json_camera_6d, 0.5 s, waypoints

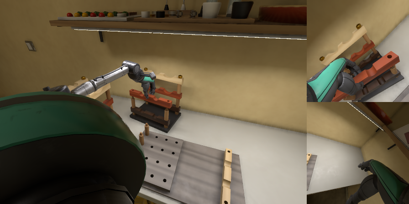R 431 106 181, 1 84 55, 82 -32 47, 96, tips 15 -12 123, 21 106 124, 4 106 125, -13 107 122, -28 104 102. L -23 -38 813, 3 82 57, -54 49 -68, 21, tips 15 -29 124, 24 -65 126, 6 -65 126, -10 -42 56, -22 -42 51. Base. Head 56 33. Camera 617, -1 -84 -55
{"right": {"position": [0.431, 0.106, 0.181], "rotation": [-0.566, -0.446, 0.693, 0.824, -0.318, 0.468], "gripper": 0.096, "thumb": [0.015, -0.012, 0.123], "index": [0.021, 0.106, 0.124], "middle": [0.004, 0.106, 0.125], "ring": [-0.013, 0.107, 0.122], "little": [-0.028, 0.104, 0.102]}, "left": {"position": [-0.023, -0.038, 0.813], "rotation": [0.840, 0.286, -0.461, -0.542, 0.490, -0.683], "gripper": 0.021, "thumb": [0.015, -0.029, 0.124], "index": [0.024, -0.065, 0.126], "middle": [0.006, -0.065, 0.126], "ring": [-0.010, -0.042, 0.056], "little": [-0.022, -0.042, 0.051]}, "base": [0.000, 0.000, 0.000], "head": [0.969, 0.570]}

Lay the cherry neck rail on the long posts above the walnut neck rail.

{"right": {"position": [0.432, 0.107, 0.180], "rotation": [-0.567, -0.446, 0.693, 0.824, -0.318, 0.469], "gripper": 0.096, "thumb": [0.015, -0.012, 0.123], "index": [0.021, 0.106, 0.124], "middle": [0.004, 0.106, 0.125], "ring": [-0.013, 0.107, 0.122], "little": [-0.028, 0.104, 0.102]}, "left": {"position": [-0.025, -0.037, 0.815], "rotation": [0.839, 0.291, -0.460, -0.544, 0.491, -0.680], "gripper": 0.006, "thumb": [0.016, -0.047, 0.119], "index": [0.023, -0.056, 0.123], "middle": [0.005, -0.055, 0.122], "ring": [-0.009, -0.041, 0.057], "little": [-0.021, -0.040, 0.052]}, "base": [0.000, 0.000, 0.000], "head": [0.968, 0.570]}
